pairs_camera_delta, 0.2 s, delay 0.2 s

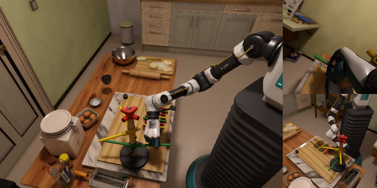R 81 262 917, 14 91 38, -19 40 -90, 1, tips 18 35 106, 19 57 108, 7 45 62, -10 43 56, -22 42 51. Base. Camera 1712, -3 -73 -69

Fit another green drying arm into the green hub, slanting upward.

position x=-3 y=+0 z=+1 rotation rx=-0.8 ry=-0.4 rz=+0.5 grip=-1 thumb thumb_x=+1 thumb_y=+15 thumb_z=-7 index index_x=+3 index_y=-14 index_z=-9 middle middle_x=+0 middle_y=-1 middle_z=+1 ring ring_x=-1 ring_y=+0 ring_z=+1 little little_x=+1 little_y=+0 little_z=+1 | base forward=+0 left=+0 turn_left=+0.0
